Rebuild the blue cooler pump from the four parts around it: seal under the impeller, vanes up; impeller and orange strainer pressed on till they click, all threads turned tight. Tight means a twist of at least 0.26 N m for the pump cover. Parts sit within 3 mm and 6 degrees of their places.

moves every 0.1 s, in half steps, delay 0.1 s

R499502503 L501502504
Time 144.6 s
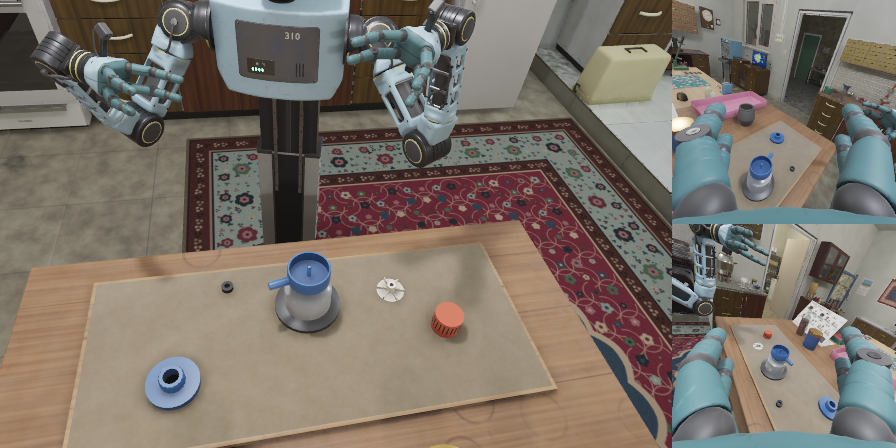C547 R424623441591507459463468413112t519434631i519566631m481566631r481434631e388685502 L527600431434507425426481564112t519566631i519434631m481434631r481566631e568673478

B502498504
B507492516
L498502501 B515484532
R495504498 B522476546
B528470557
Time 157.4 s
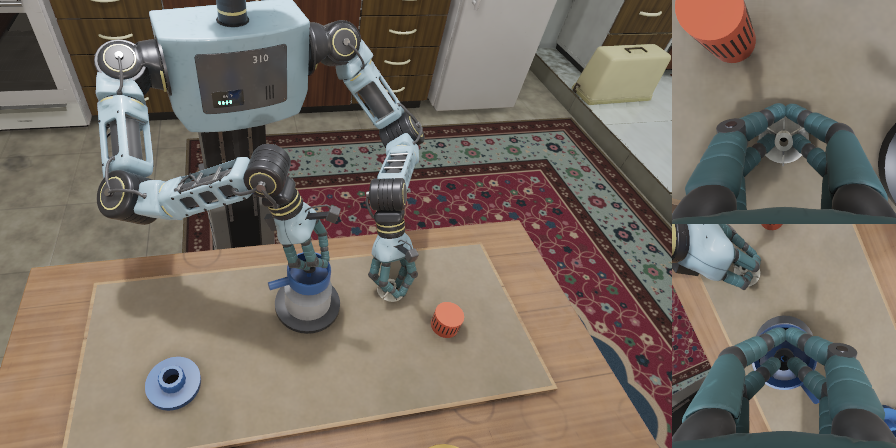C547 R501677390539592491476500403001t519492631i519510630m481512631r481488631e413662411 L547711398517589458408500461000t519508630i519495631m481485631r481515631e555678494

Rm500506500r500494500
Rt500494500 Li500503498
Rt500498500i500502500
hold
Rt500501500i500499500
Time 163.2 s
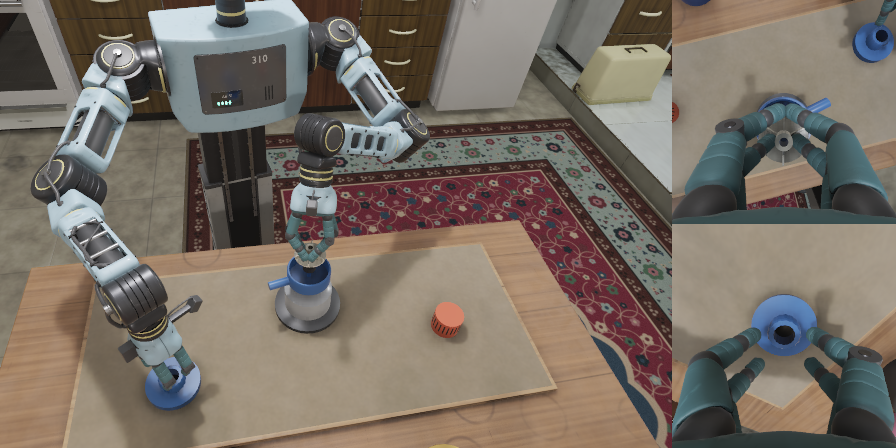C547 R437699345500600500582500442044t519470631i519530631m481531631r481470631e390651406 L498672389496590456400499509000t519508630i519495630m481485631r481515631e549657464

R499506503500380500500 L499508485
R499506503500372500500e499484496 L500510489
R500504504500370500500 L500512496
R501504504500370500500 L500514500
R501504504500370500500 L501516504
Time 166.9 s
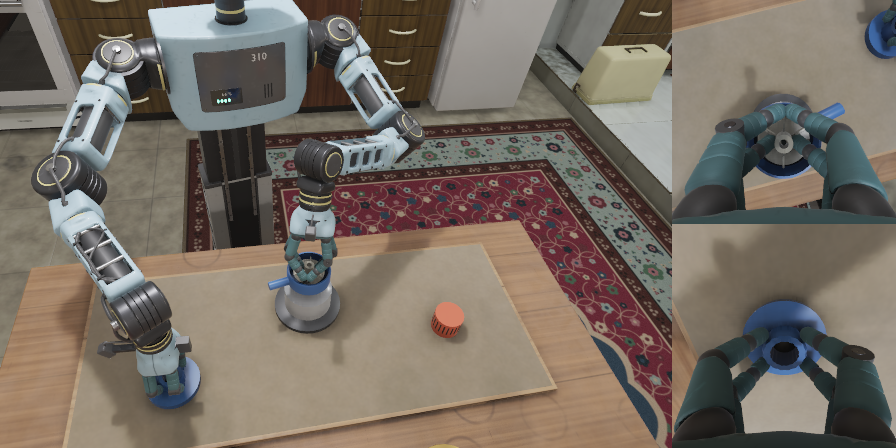C547 R436710345500600500488500599030t519478632i519524632m481525632r481476632e391650406 L498683387495591458400499509000t519508630i519495630m481485629r481515629e547660464

R503504497t500513495i500477491m500476491r500524491
Rr500522491
Ri500479492m500478492 Lt500498500
hold
R502504495
R503504492
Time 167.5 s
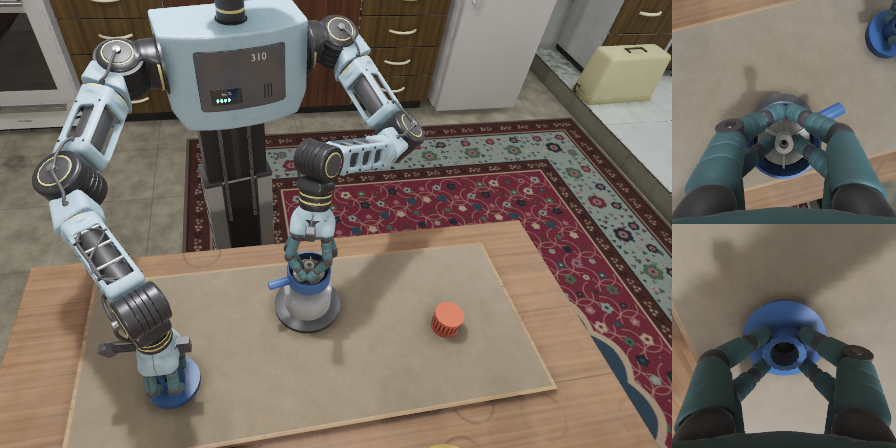C547 R436710345500600500488500599027t519479631i519522631m481523631r481478631e391651406 L498683387495591458400499509000t519508630i519495630m481485629r481515629e547660464

hold
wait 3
L503538497
L505542496t500498499
hold
hold
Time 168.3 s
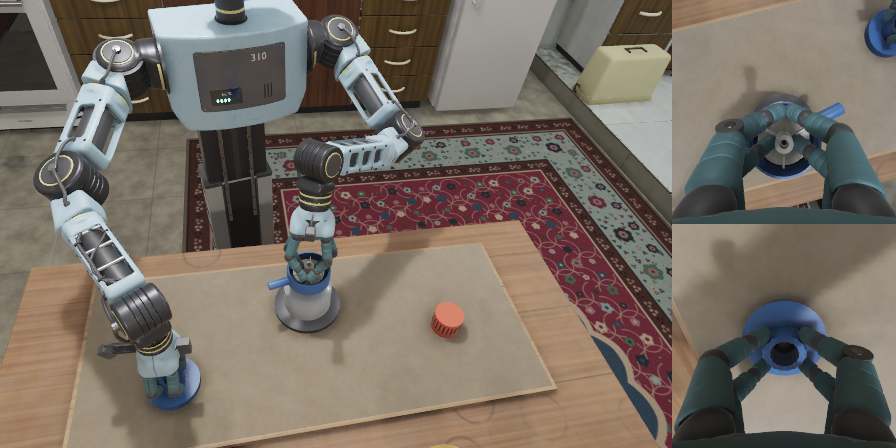C547 R436710345500600500488500599027t519479631i519522631m481523631r481478631e392650406 L498683387495591458400499509000t519508630i519495630m481485629r481515629e547660464

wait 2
L505544496
L505546496
L504550494
L504552494
hold
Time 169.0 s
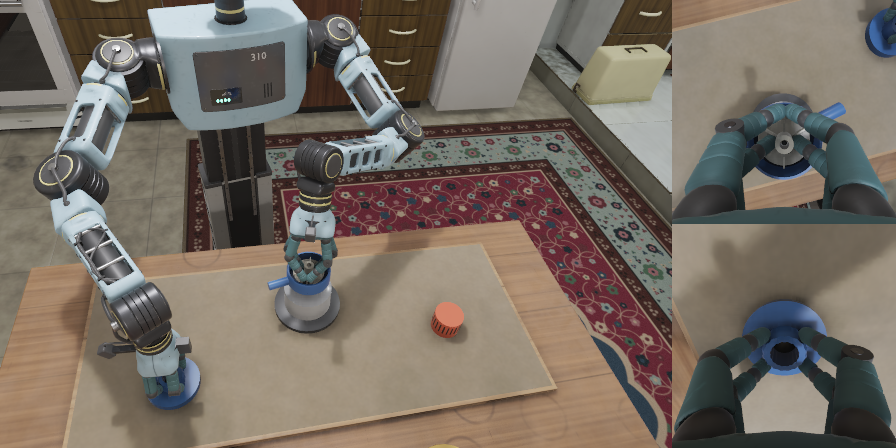C547 R436710345500600500488500599027t519479631i519522631m481523631r481478631e392650406 L498683387495591458400499509000t519508630i519495630m481485628r481515629e547660464

L504506494i500502499r500495501
Lt500502500i500498500m500504502r500496501
L502506495498500501500t500505501i500493501m500502502r500497502
Lt500506501i500492501r500497501
Lr500496501
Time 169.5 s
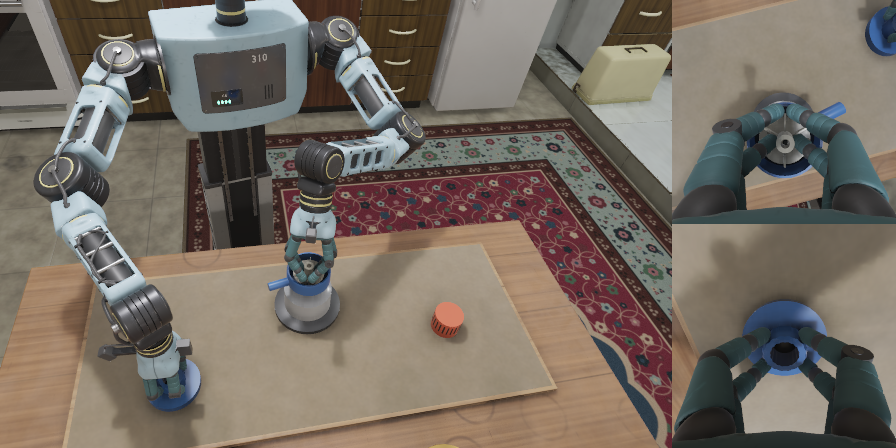C547 R437710344500600500488500599027t519480631i519522631m481523631r481479631e392650406 L498682386495591459400499509006t519512631i519489631m481486630r481516631e547659464

R499494503 L504498499t500513500i500486500m500490501r500507500
R501474502500496500500 L506478500t500523500i500476500m500475500r500522500
R507446506500490500500 L529466498498494501500t500523500i500476500m500470500r500529499
R518420514500478500500 L568472498497486499500m500482500r500521499
R532406528500468500500 L604490497497480499500m500494499r500507499
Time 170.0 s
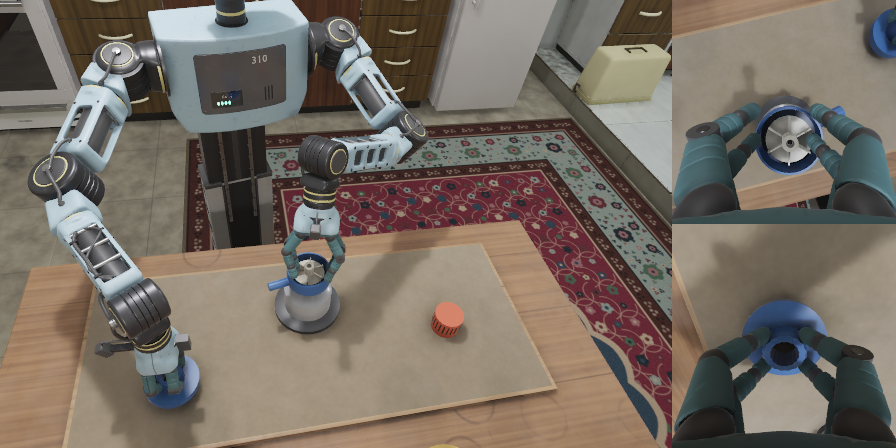C547 R438702344500600500482500598027t519480631i519522631m481522631r481479631e390648405 L503678385496591458400499506057t519538631i519464632m481460631r481540631e550657465

R548406542500464500500t499513495i501476490m501476491r501524490 L625506496497476499500m500501500
R563414549500462500500t499515494i501473488m501474489r501527488 L632520493497474499500r500497501e537500535
R574426555500462500500t499517493i501471486m501471487r501529486 L631526491497474497500r500498500e530504534
R582438559500460500500m501472488r501529487 L629530490497474497500r500499500
R586446564502460499500i501471487m501472488r501529487 L626532489497474497500
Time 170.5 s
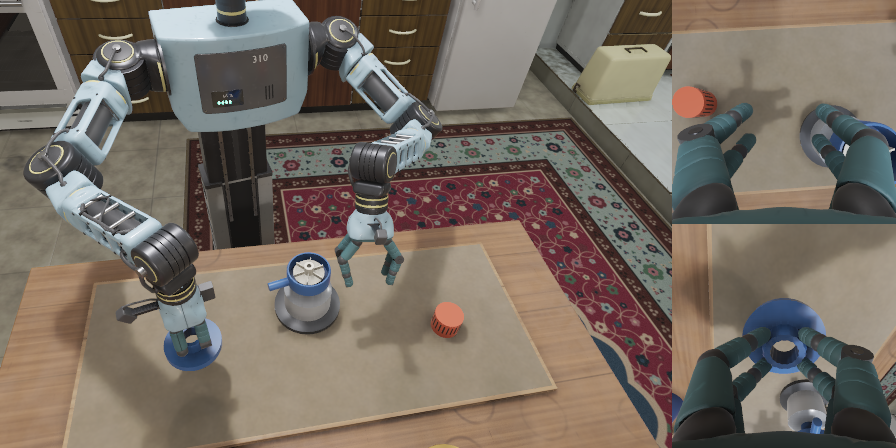C547 R452682355500600499454501589026t519480630i519522631m481522631r481479631e393642404 L533681383505590457401499486062t519539631i519461631m481461631r481539631e559657473

R588454567502462499500i501471487m501472488r501529487 L625536491497474497500
R590460568502462499500e554466495 L625540491495474498500
R591468570500462500500e558460495 L623542492495474498500
R593472570500462500500t499515495i501474489m501474490r501526489e564464499 L617546492493474498500
R593478570500460500500t499517494i501471487m501472488r501529487e570466503 L602548493495476498500
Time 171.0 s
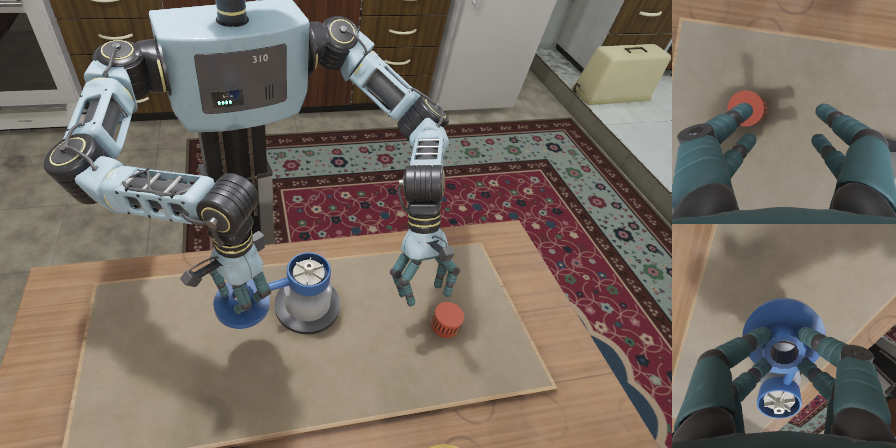C547 R473673370500600500429500570026t519480630i519522631m481522631r481479631e405636403 L561690380515589456406500467062t519539631i519461631m481461631r481539631e563657479

R593484570502460499500i501471487m501472488r501529487e576470508 L578544496495482498500
R591490570502462499500t499515495i501474489m501474490r501526489e573474513 L550534496497488497500
R588496569502464499500t499514495i501475489m501476490r501525490 L523520500
R577502563499468498500t499511497i501479492m501480493r501521493
R559510548499474498500i501479492m501480493r501521493
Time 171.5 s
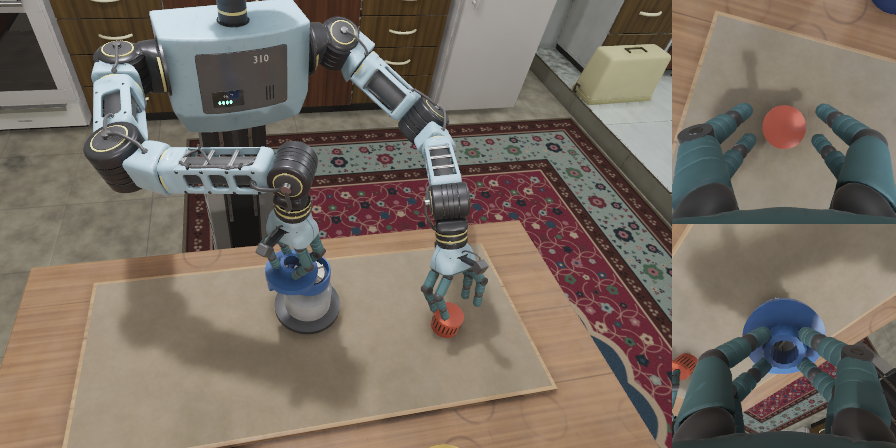C547 R494670385499600500411499546026t519479630i519522631m481522631r481479631e421631406 L573696379520588456409500458062t519539631i519461631m481461631r481539631e563658480

R538512533499482498500i501479492m501480493r501521492
Rt499512496i501479492m501480493r501522492
R502504506i501479492m501480493r501522492
Ri501479492m501480493r501522492
Ri501479492m501480493r501522492
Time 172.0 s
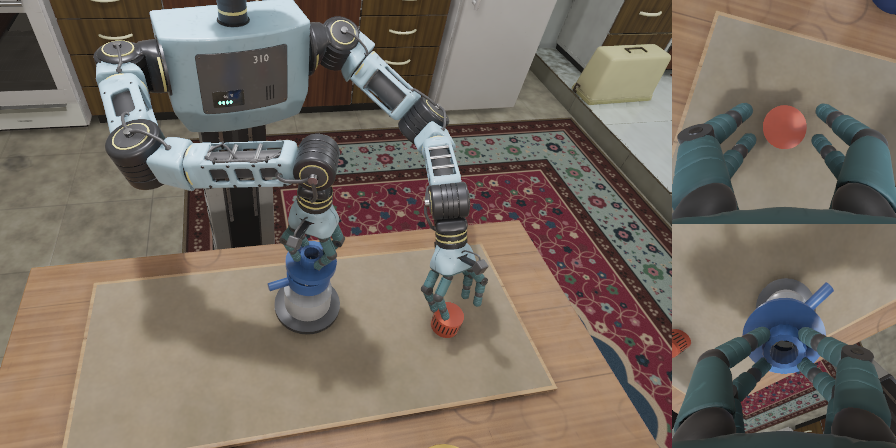C547 R499672389500600500408500539027t519479631i519522631m481522631r481478631e426632407 L573696379520588456409500458062t519539631i519461631m481461631r481539631e563658480

Ri501479492m501480493r501522492
Ri501479492m501480493r501522492
Ri501479492m502480493r501522492
R495502504i502479492m502480493r502522492 L496500501
R491500505i502479492m502480493r502522492 L494500500
Ri502479492m502480493r502522492
Ri502479492m502480493r502522492
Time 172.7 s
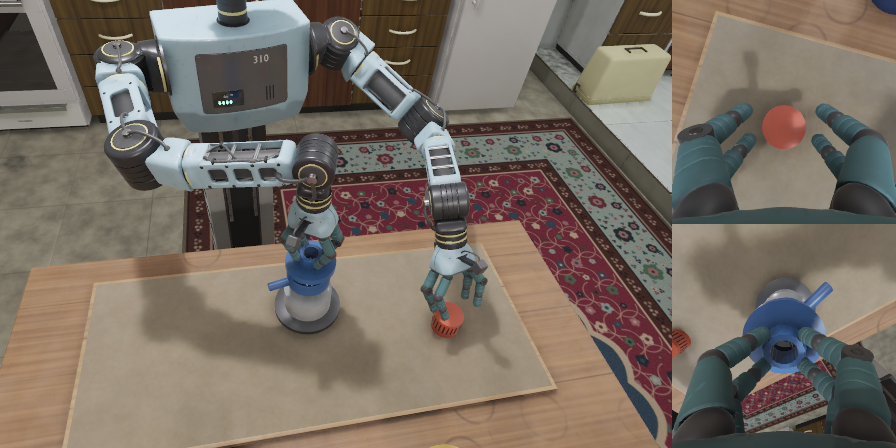C547 R499672390500600500408500539027t519479631i519522631m481522631r481478631e425632407 L573696379520588456409500458062t519539631i519461631m481461631r481539631e563658480

Ri502479492m502480493r502522492
Ri502479492m502480493r502522492
Ri502479492m502480493r502522492
R496504501i502479492m502480493r502522492
R495512504500494500500i502479492m502480493r502522492 L496500501
R495520504500488500500i502479492m502480493r502522492
R495524504500486500500i502479491m502480493r502522491
R494524502500488500500i502479491m502480493r502522491
